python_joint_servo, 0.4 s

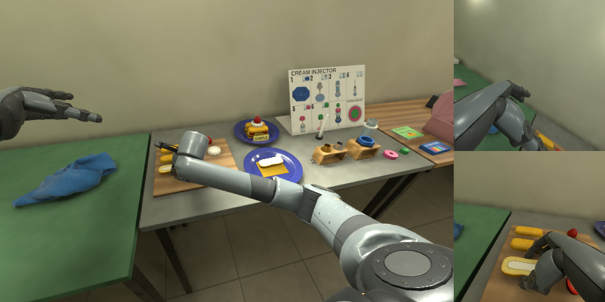R joints 41 34 -45 102 24 -73 92, 655 -48 29, 13 45 -88, 91 -40 -7, 19, tips 17 22 124, 26 71 125, 6 44 73, -13 40 65. L joints 48 69 -12 121 -123 70 -75, 573 112 331, 49 -70 -52, -84 -55 -5, 96, tips 17 13 122, 29 -106 123, 6 -107 125, -18 -107 121. Torso joints 588. Base. Head -23 39. Camera 129 -34 504, 71 -31 -63, -40 -92 0
right.servo_j([0.714, 0.602, -0.788, 1.779, 0.418, -1.281, 1.612])
right.gripper.move(0.019)
right.move_thumb(0.017, 0.022, 0.124)
right.move_index(0.026, 0.071, 0.125)
right.move_middle(0.006, 0.044, 0.073)
right.move_ring(-0.013, 0.040, 0.065)
left.servo_j([0.832, 1.209, -0.214, 2.108, -2.153, 1.220, -1.302])
left.gripper.move(0.096)
left.move_thumb(0.017, 0.013, 0.122)
left.move_index(0.029, -0.106, 0.123)
left.move_middle(0.006, -0.107, 0.125)
left.move_ring(-0.018, -0.107, 0.121)
torso.move(0.588)
base.move(0.000, 0.000, 0.000)
head.move(-0.406, 0.683)

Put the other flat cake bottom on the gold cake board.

right.servo_j([0.758, 0.624, -0.776, 1.808, 0.466, -1.326, 1.616])
right.gripper.move(0.016)
right.move_thumb(0.017, 0.023, 0.124)
right.move_index(0.026, 0.069, 0.125)
right.move_ring(-0.013, 0.040, 0.066)
left.servo_j([0.837, 1.208, -0.213, 2.106, -2.150, 1.224, -1.303])
torso.move(0.586)
